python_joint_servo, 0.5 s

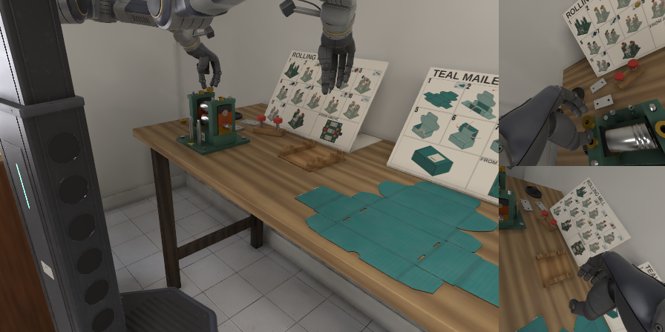R joints 106 99 -90 115 108 -50 -16, 375 -373 247, 0 0 -100, 94 35 0, 44, tips 15 17 124, 22 76 126, 4 76 126, -13 76 121, -27 78 109. L joints 36 87 -97 113 48 -79 85, 470 90 183, 0 0 -100, -100 -2 0, 31, tips 15 -24 125, 24 -70 125, 6 -70 125, -10 -40 66, -22 -39 59. Torso joints 589. Base. Camera -405 -717 411, 74 54 -41, 59 -81 0
right.servo_j([1.853, 1.729, -1.568, 2.004, 1.877, -0.876, -0.275])
right.gripper.move(0.044)
right.move_thumb(0.015, 0.017, 0.124)
right.move_index(0.022, 0.076, 0.126)
right.move_middle(0.004, 0.076, 0.126)
right.move_ring(-0.013, 0.076, 0.121)
right.move_little(-0.027, 0.078, 0.109)
left.servo_j([0.620, 1.524, -1.695, 1.976, 0.833, -1.379, 1.478])
left.gripper.move(0.031)
left.move_thumb(0.015, -0.024, 0.125)
left.move_index(0.024, -0.070, 0.125)
left.move_middle(0.006, -0.070, 0.125)
left.move_ring(-0.010, -0.040, 0.066)
left.move_little(-0.022, -0.039, 0.059)
torso.move(0.589)
base.move(0.000, 0.000, 0.000)

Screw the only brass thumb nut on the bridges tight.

right.servo_j([1.855, 1.730, -1.567, 2.006, 1.878, -0.876, -0.275])
right.move_index(0.021, 0.077, 0.126)
left.servo_j([0.300, 1.550, -1.717, 1.743, 1.015, -1.833, 2.210])
left.move_ring(-0.010, -0.040, 0.065)
left.move_little(-0.021, -0.039, 0.058)
